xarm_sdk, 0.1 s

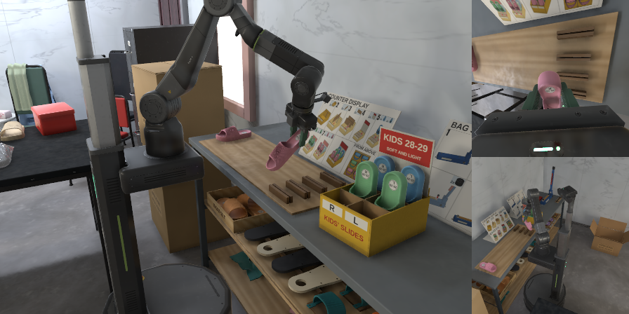R 441 -325 202, 13 38 -92, 10 -92 -37, 40. Base. Camera -258 -1415 621, 37 86 -35, 91 -41 -4
arm.set_servo_cartesian([441.0, -324.5, 201.8, -158.1, -9.0, 2.7])
arm.set_gripper_position(312)
base.move(0.0, 0.0, 0.0)

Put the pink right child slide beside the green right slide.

arm.set_servo_cartesian([425.5, -374.0, 218.9, -160.8, -14.7, 2.8])
arm.set_gripper_position(277)
base.move(-0.1, 0.0, 0.0)
